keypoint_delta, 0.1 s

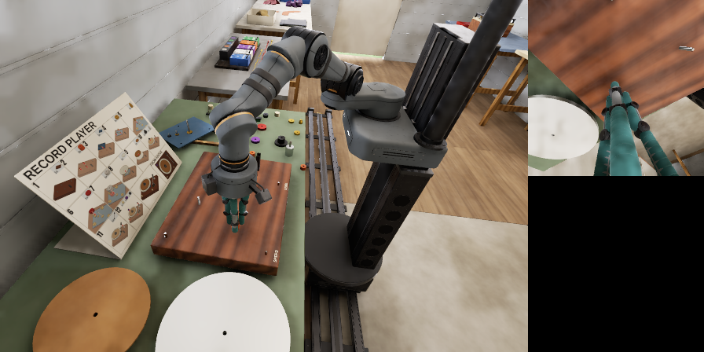R -44 558 452, 0 100 0, -2 0 100, 19. Base. Camera 651, 4 66 75, 100 -6 0

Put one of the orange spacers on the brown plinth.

R500515500500500519501500482 B500500500
